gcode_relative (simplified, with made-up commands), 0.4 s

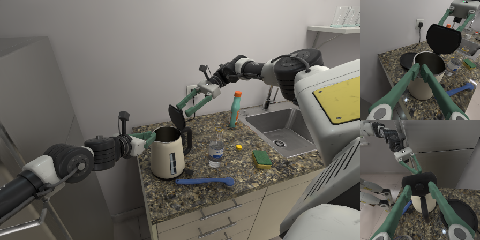R 647 -491 282, 11 88 -46, 99 -12 0, 48. L 660 -330 214, 40 -83 -40, -90 -43 -2, 4. Camera 151 -55 635, 66 -54 -52, -64 -77 0

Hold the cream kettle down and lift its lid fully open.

T1 G91 G1 X-11.4 Y-14.1 Z-0.7 A-1.3 B1.2 C-13.5 S48.3
T2 G91 G1 X-5.1 Y1.2 Z24.5 A0.0 B0.1 C0.7 S7.2
